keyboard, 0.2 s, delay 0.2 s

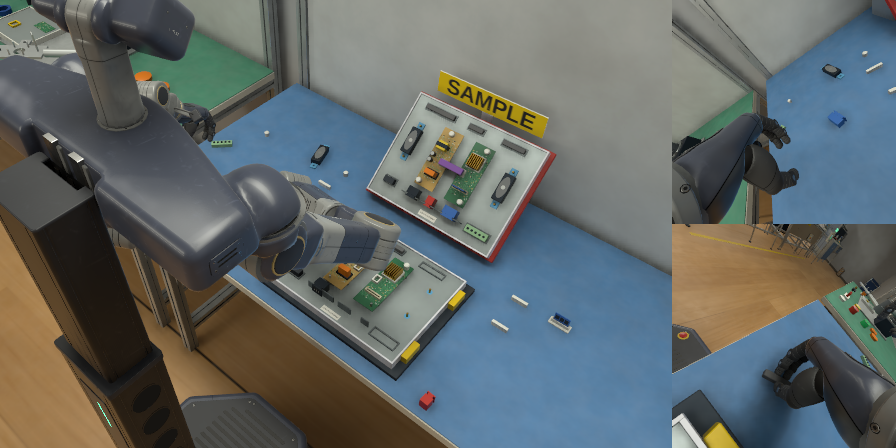R -200 1156 1024, 0 100 0, -94 0 34, 8, tips 15 36 124, 24 58 125, 6 59 125, -9 41 58, -21 40 53. L -340 1027 1252, 0 100 0, -48 0 -88, 40, tips 15 -19 124, 24 -74 125, 7 -74 125, -10 -40 66, -21 -39 59. Base. Camera 1978, 1 73 68, 100 -1 0

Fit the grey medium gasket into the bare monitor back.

R> d15 r35 s3 e4 x8 thumb -1 -1 0 ring -1 1 -1
